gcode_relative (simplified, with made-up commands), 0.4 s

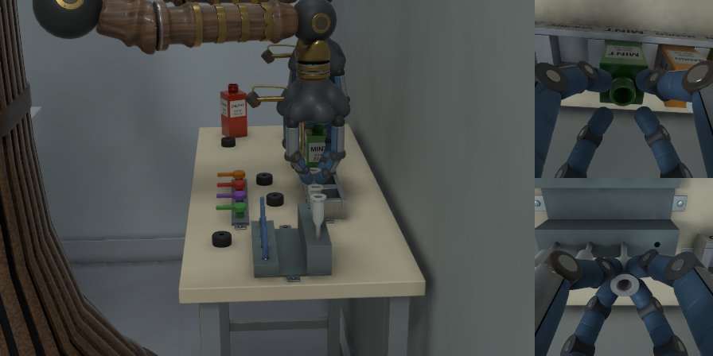R 595 -298 149, 1 0 -100, 71 71 0, 14, tips 0 -16 178, 17 0 179, 0 18 178, -16 0 178. L 637 43 161, 2 1 -100, -76 65 0, 41, tips 0 30 179, 30 0 179, 0 -30 179, -30 0 179. Base. Camera 458 -1734 656, 3 94 -34, 100 -4 -1

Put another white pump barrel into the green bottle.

T1 G91 G1 X0.5 Y8.6 Z62.7 A0.0 B0.0 C0.0 S0.0
T2 G91 G1 X-20.7 Y20.2 Z49.8 A0.0 B-0.3 C1.9 S40.7
